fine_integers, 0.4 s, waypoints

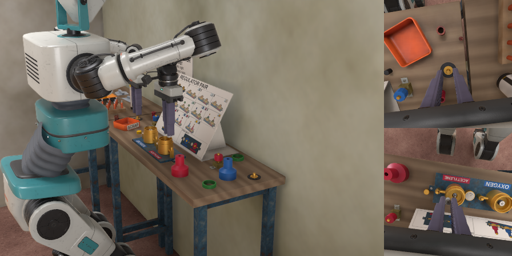R 352 -84 93, 0 -1 -100, 2 100 -1, 14. L 426 365 39, 1 0 -100, 2 100 0, 24. Base. Camera -354 -1477 629, 47 82 -32, 87 -50 0
35219,-8420,9251,272,31407,-177,1360,42599,36484,3863,322,31348,54,2396,0,0,0

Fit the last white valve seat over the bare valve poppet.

34608,-6644,7882,270,31423,-40,938,42600,36472,3904,324,31344,40,2396,-1,0,-1
